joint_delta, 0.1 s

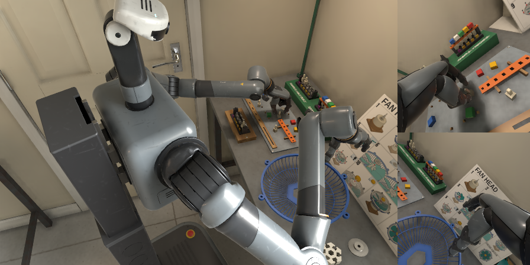R joints 22 49 -19 125 34 -89 43, 560 -233 194, 0 0 -100, 100 0 0, 96, tips 17 -13 122, 29 106 123, 6 107 125, -18 107 121. L joints 33 34 -40 89 31 -57 28, 665 132 35, 4 -3 -100, -95 31 -5, 10, tips 17 -28 124, 25 -65 125, 6 -44 75, -13 -40 67. Torso joints 663. Base. Camera -68 -530 897, 31 62 -72, 86 -51 -7

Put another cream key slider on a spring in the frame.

L498501499501495501501499t500500499i500500500m500500500r500500500 B500500500
